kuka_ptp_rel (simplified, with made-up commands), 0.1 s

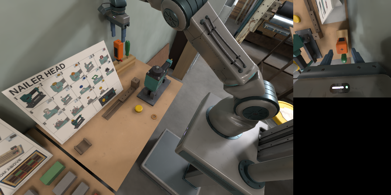R joints -12 57 -39 56 33 77 71, 723 -56 252, -1 1 -100, 100 -3 -1, 60. Torso joints 596. Base. Camera 253 453 650, 24 -56 -79, -81 -57 16

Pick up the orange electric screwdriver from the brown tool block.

; hold
